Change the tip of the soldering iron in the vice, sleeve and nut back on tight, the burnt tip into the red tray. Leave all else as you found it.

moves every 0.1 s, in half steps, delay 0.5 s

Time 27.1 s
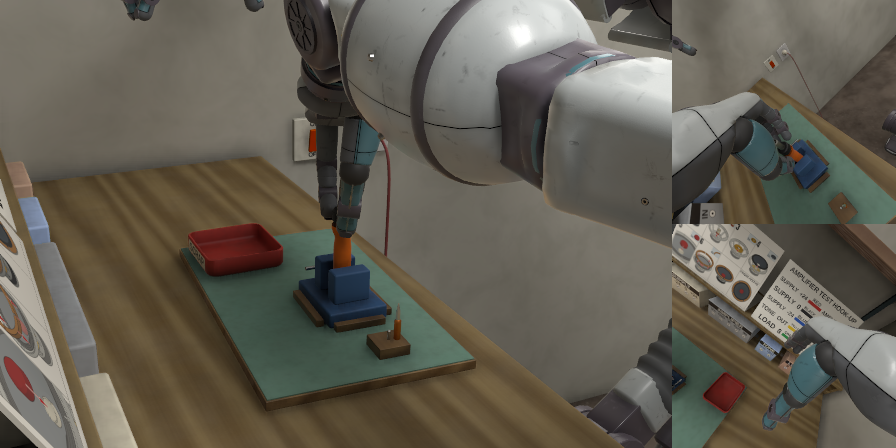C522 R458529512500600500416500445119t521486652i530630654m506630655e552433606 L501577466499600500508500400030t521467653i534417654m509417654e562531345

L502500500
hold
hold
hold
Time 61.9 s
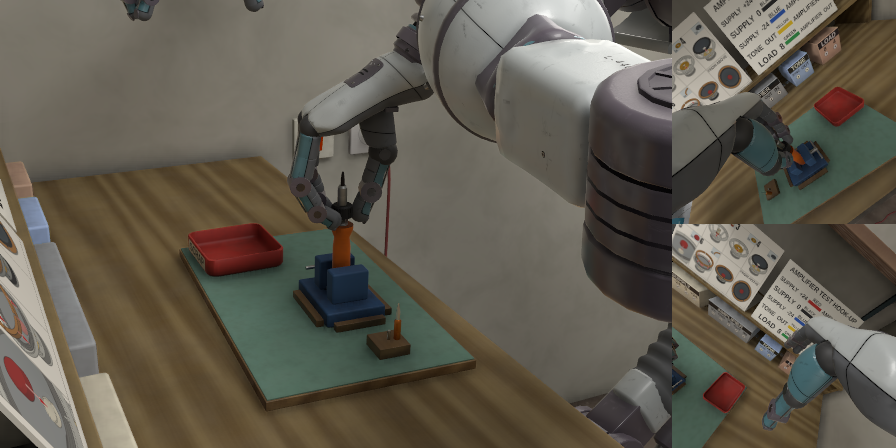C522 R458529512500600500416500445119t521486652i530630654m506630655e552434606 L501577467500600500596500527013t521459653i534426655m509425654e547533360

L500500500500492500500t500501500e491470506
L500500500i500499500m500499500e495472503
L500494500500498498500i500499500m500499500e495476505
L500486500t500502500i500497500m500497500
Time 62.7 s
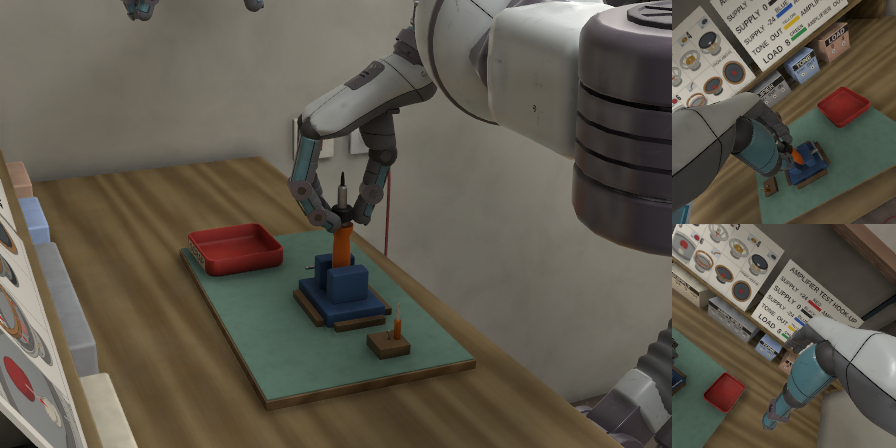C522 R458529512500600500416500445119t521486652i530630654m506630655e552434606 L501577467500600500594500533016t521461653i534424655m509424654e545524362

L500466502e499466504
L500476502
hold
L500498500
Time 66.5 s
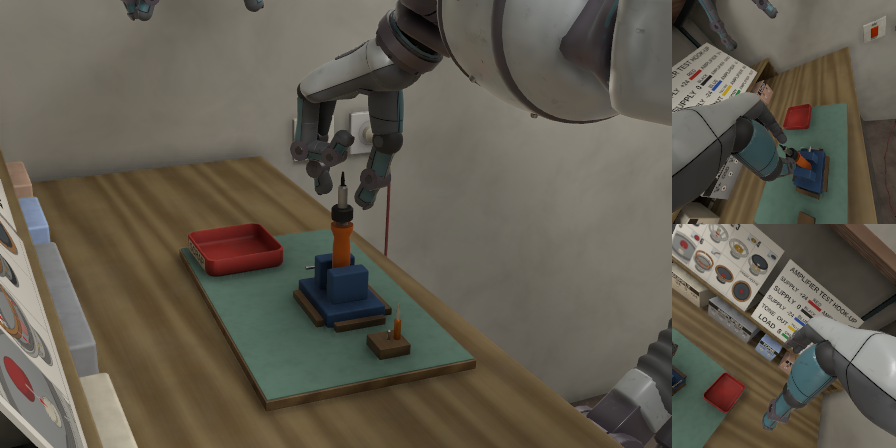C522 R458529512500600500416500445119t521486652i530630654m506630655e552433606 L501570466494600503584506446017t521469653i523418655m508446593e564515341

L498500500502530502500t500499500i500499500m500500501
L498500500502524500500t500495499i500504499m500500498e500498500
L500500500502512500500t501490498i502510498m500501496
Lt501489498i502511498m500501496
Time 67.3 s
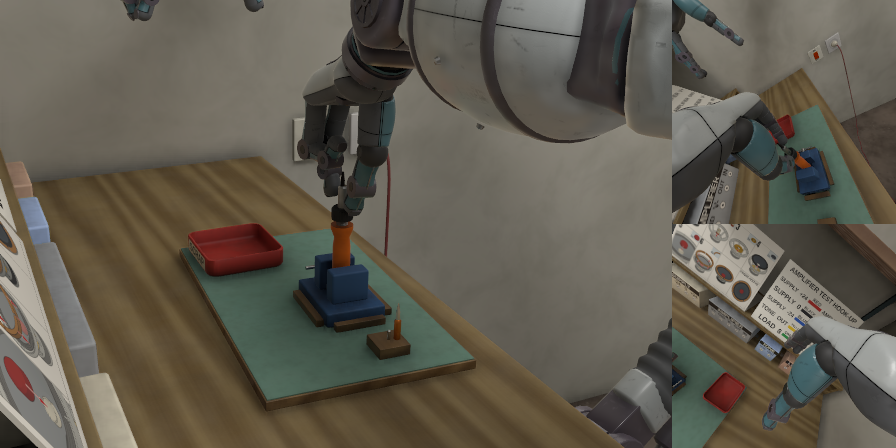C522 R458529512500600500416500445119t521486652i530630654m506630655e552434606 L500571466494600508552510415009t522463652i524423654m509446592e568515338

L500500498t500501500
hold
hold
hold
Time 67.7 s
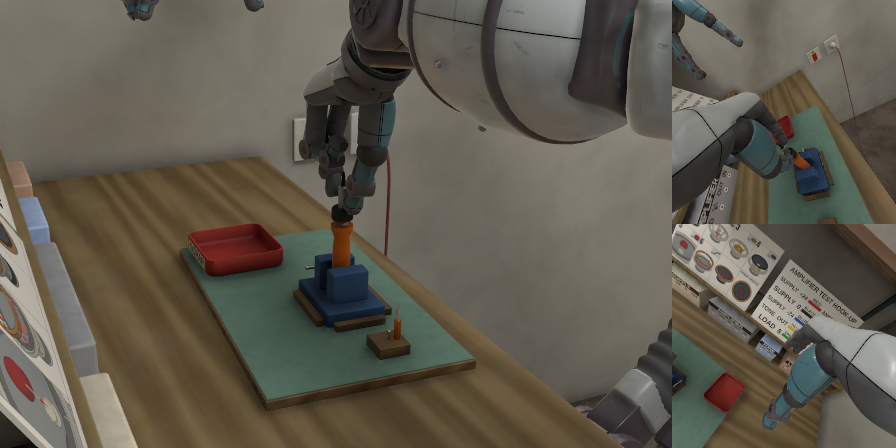C522 R458529512500600500416500445119t521486652i530630654m506630655e552434606 L501571467494599509552510415011t522464653i523420654m509446592e568515338

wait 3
Lt500497500i501504500
L502502500t500499500i500503499
Lt500493499i501508498m500500498
Lt500498500i500503500m500499500
Lt500497500i500502501
Lt500498501i500501501m500500501
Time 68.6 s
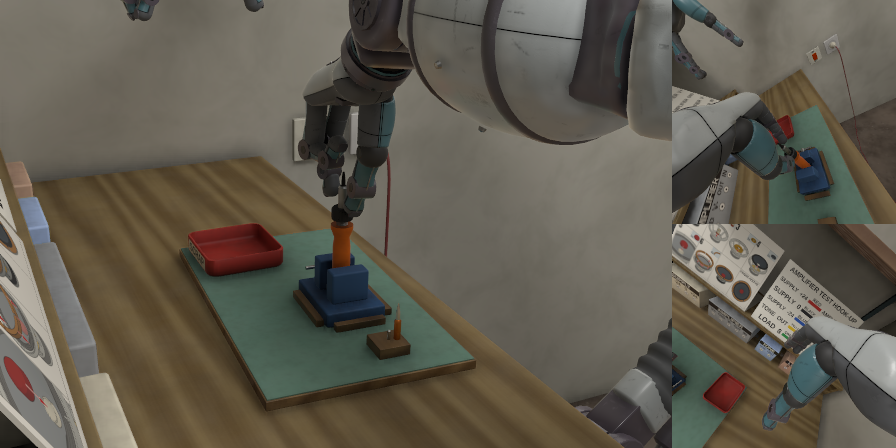C522 R458529512500600500416500445119t521486652i530630654m506630655e552434606 L501571466494599509552510415013t521466653i523419655m509446593e568515338

Lt500497500i501504500
Lt500496500i501505500
Lt500495500i501505500
Li500505500
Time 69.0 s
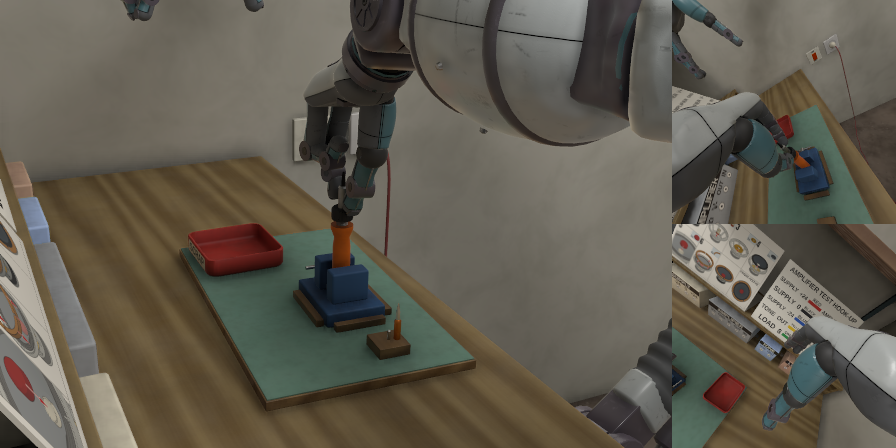C522 R458529512500600500416500445119t521486652i530630654m506630655e552434606 L501572466494599509552510415006t522461653i524424654m509446592e568515338

Lt500498500i499500500
Lt500494498i501507497m500500499
Lt501488496i502514495m500500496
Lt502483494i503518493
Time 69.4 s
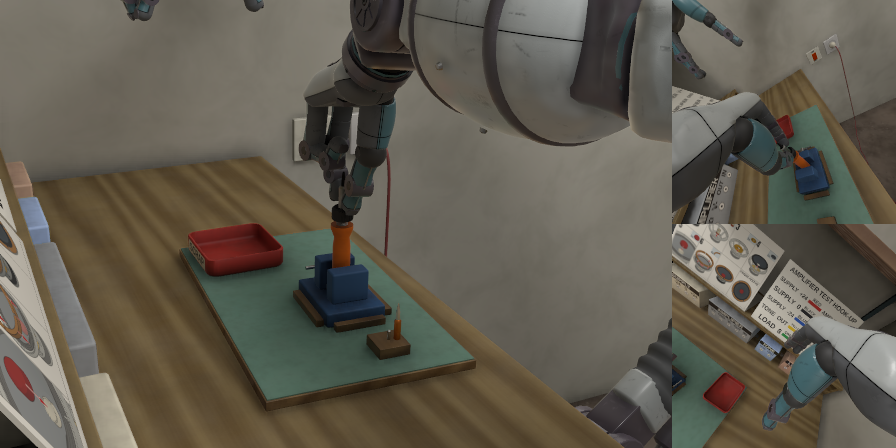C522 R458529512500600500416500445119t521486652i530630654m506630655e552434606 L501572466494599509552510415000t522458653i524428655m509446593e568515338

Lm500500496
Li503518494m500500496
Lt502489497i502512496m500500496
Lt501494498i501508497m500500496
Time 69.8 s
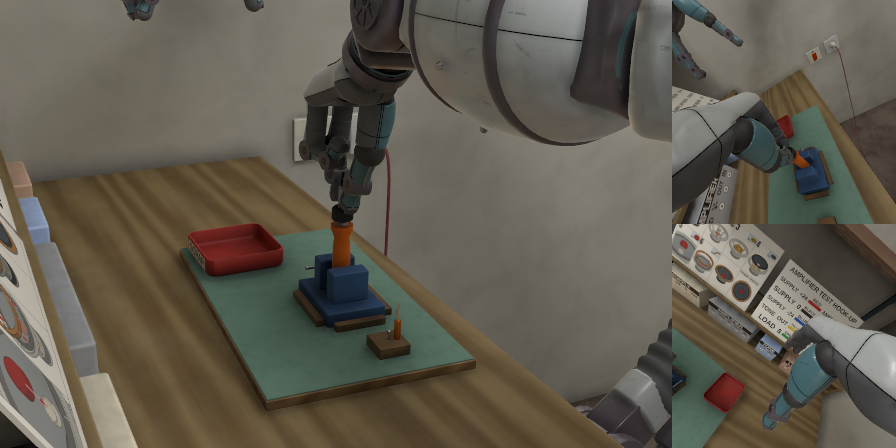C522 R458529512500600500416500445119t521486652i530630654m506630655e552434606 L501572466494599509552510415000t521456653i524430655m509446592e568515338

Lt502494498m500500496
Li501508498m500500496
L498496502t502493498m500500496
L498494502
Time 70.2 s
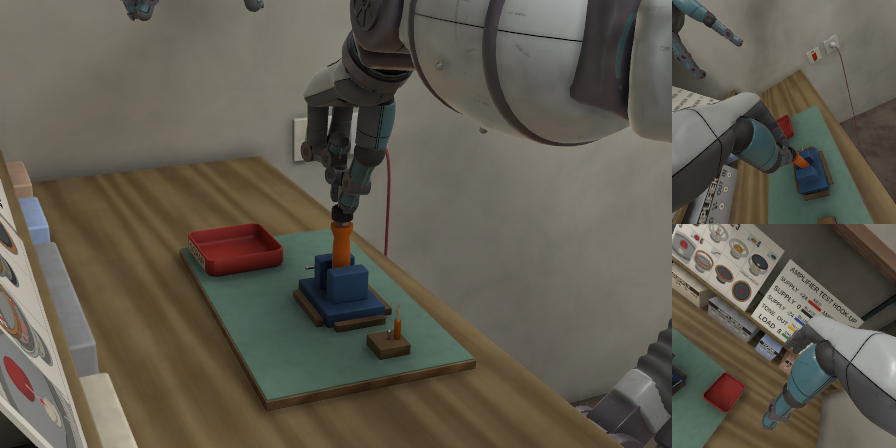C522 R458529512500600500416500445119t521486652i530630654m506630655e552434606 L501572466494599509552510415000t521455653i524431655m509446586e568515338

L500494502m500499498
L500496500
hold
L500498500
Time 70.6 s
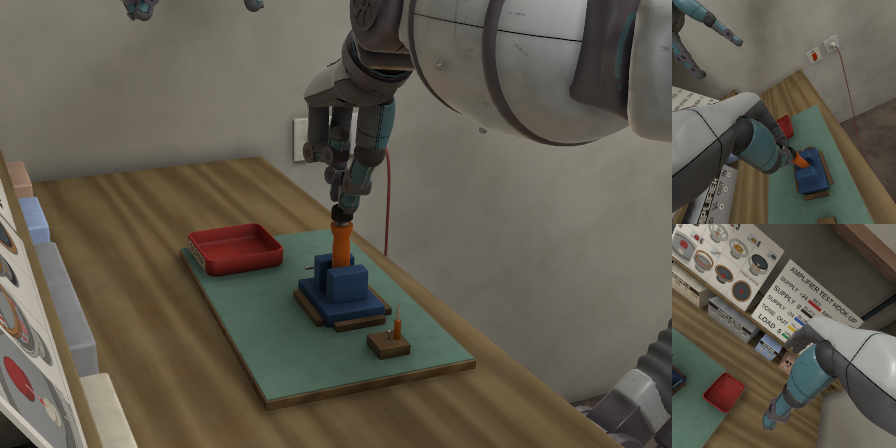C522 R458529512500600500416500445119t521486652i530630654m506630655e552434606 L501572466494599509552510415000t521456653i524430655m509445582e568515338

hold
L500498500
hold
hold
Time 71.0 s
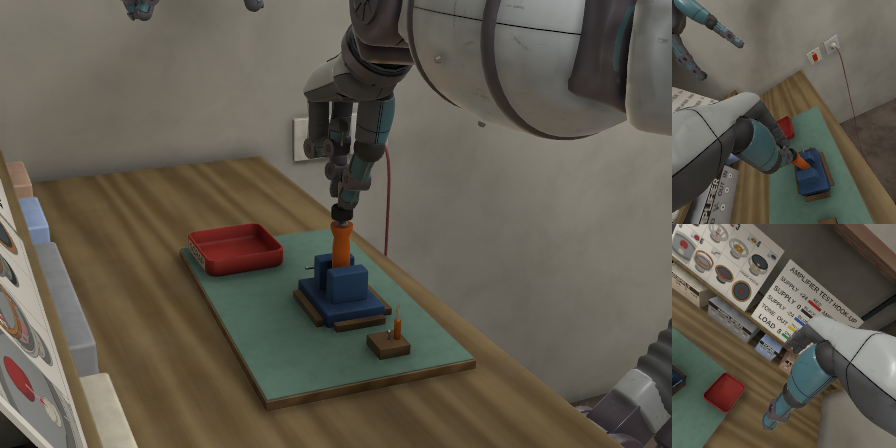C522 R458529512500600500416500445119t521486652i530630654m506630655e552434606 L501570467494599509552510415000t521456653i524431655m509445579e568515338

hold
L500498500
L500494500t501494499i501507498
L500492500i501506498
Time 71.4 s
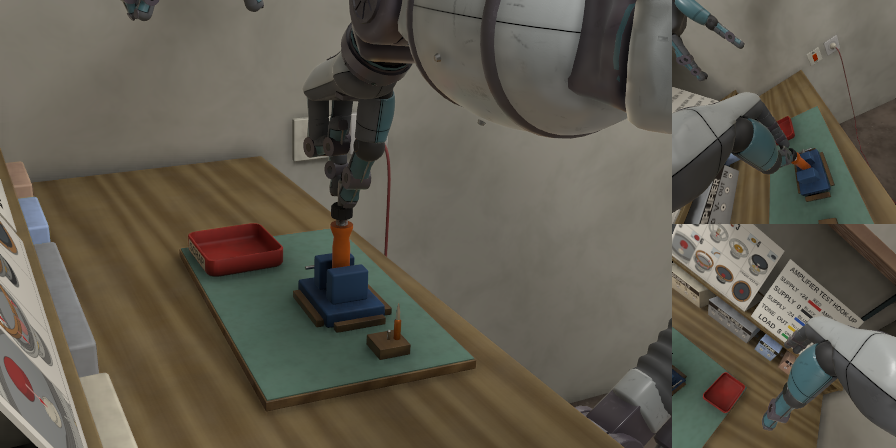C522 R458529512500600500416500445119t521486652i530630654m506630655e552434606 L501570467494599509552510415000t521456653i524431655m509444579e568514338

L500490500m500500501
Lt502494498i501505498
Lm500500502
hold
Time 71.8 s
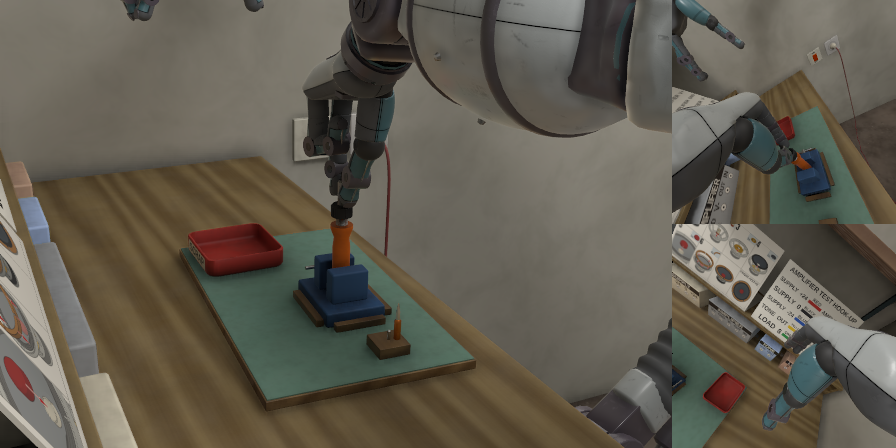C522 R458529512500600500416500445119t521486652i530630654m506630655e552434606 L501570467494599509552510415000t521456653i524431655m509444579e568514338

Lt501495499
Lm500500501
hold
hold
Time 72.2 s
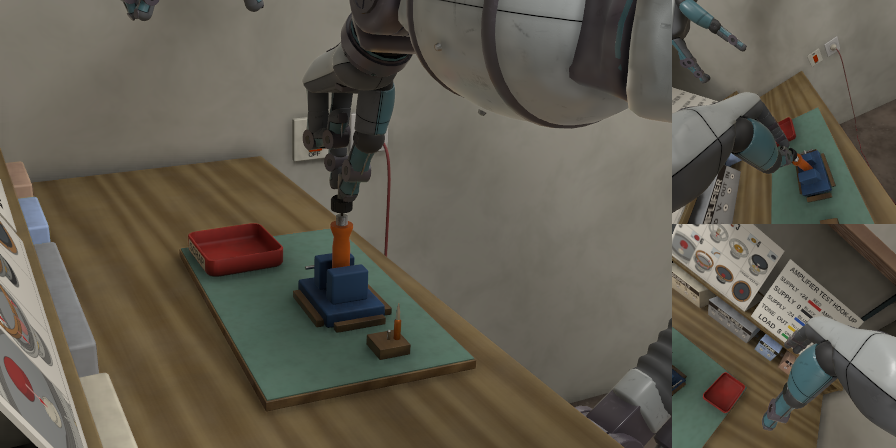C522 R458529512500600500416500445119t521486652i530630654m506630655e552434606 L501568467494599509552510415000t521456653i525431655m509444579e568513338

L500498500
L500496500
L500494500
L500490500
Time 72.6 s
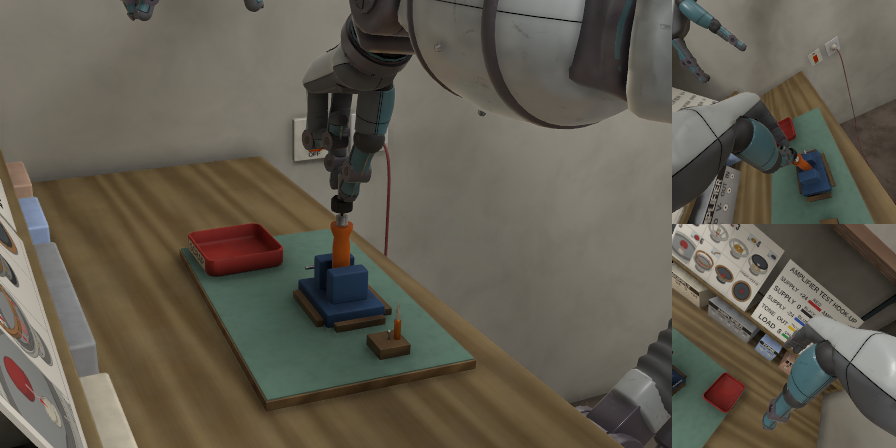C522 R458529512500600500416500445119t521486652i530630654m506630655e552434606 L501568467494599509552510415000t521456653i525431655m509445581e568513338

L500484500
L500480500e500480502
L500472500
L500464500
L500454500
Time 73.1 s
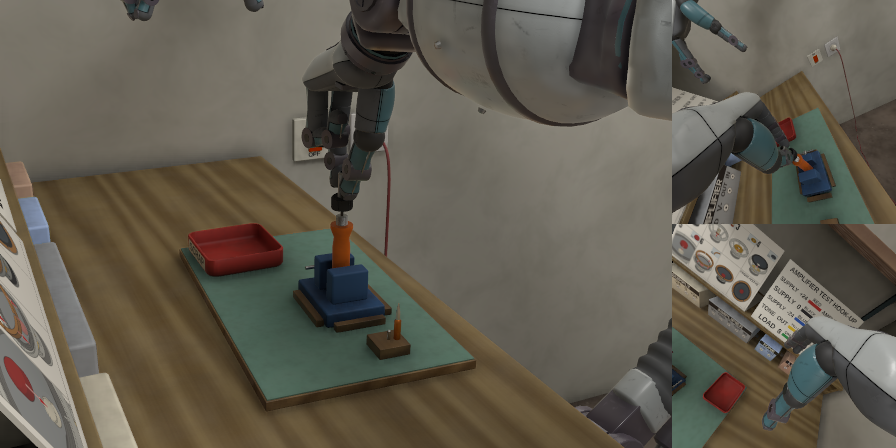C522 R458529512500600500416500445119t521486652i530630654m506630655e552434606 L501568467495599509552510415000t521456653i525431655m509444581e568513338

L495444497
L476450483
L454466467500500498500e503486497
L440502458e498510500
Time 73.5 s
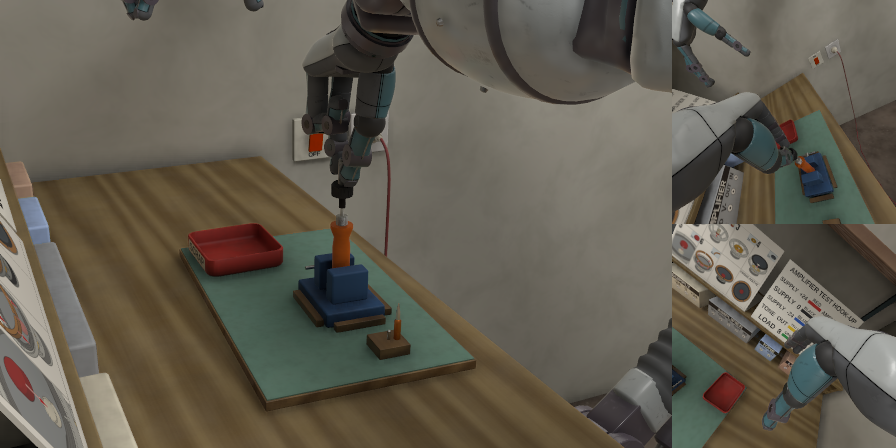C522 R458529512500600500416499445119t521486652i530630654m506630655e551433606 L501563467494599509552510415000t521456653i525431655m509444581e568510338

L437536456t502493498e498532498
L450566466t502492498i501506498m500500499e498544498
L466580477t502491498i501507498e498548500
L485590489t502490497i501509497m500500498e500550500
